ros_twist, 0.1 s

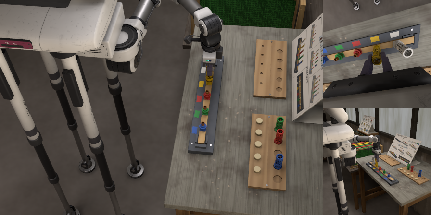R 548 81 987, 0 0 -100, -2 100 0, 23. Base. Camera 683 -1177 2352, -16 60 -78, 98 18 -7

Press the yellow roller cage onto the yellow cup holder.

twist: {linear: {x: 0.000, y: 0.000, z: -0.026}, angular: {x: 0.00, y: 0.00, z: 0.00}}
gripper: {position: 0.013}
cmd_vel: {linear: {x: 0.000, y: 0.000}, angular: {z: 0.00}}
